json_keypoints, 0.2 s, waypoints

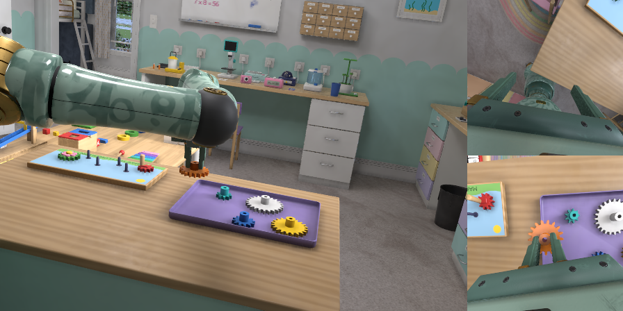R 516 -527 104, 33 -3 -94, -9 -100 0, 21. L 411 34 281, 0 0 -100, 0 -100 0, 110. Base. Camera -544 -539 456, 95 -7 -29, -4 -99 11
{"right": {"points": [475.7, -522.8, 216.6, 517.4, -506.5, 103.4, 513.9, -547.1, 103.6]}, "left": {"points": [411.3, 33.3, 400.6, 411.2, -31.5, 280.5, 411.0, 98.5, 280.7]}, "base": [0.0, 0.0, 0.000]}

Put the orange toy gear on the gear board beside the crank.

{"right": {"points": [503.3, -475.4, 217.0, 544.3, -471.0, 103.8, 541.7, -491.1, 103.9]}, "left": {"points": [410.9, 33.6, 400.9, 410.9, -31.4, 280.8, 410.6, 98.6, 280.9]}}
